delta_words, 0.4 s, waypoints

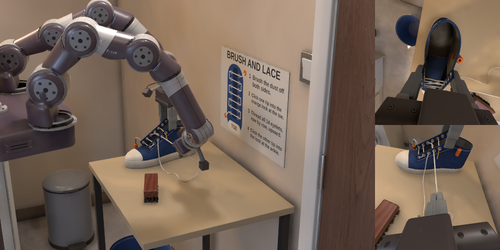R -20 667 1584, -22 58 79, 81 -34 48, 1. L -75 651 1783, 0 100 0, 51 0 -86, 57. Base. Camera 782, 0 35 94, 100 1 0

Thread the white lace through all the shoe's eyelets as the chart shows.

R right 5 near 8 tipnear 1 tipright 1 close 1 L right 0 tipaway 0 close 10 B500500500
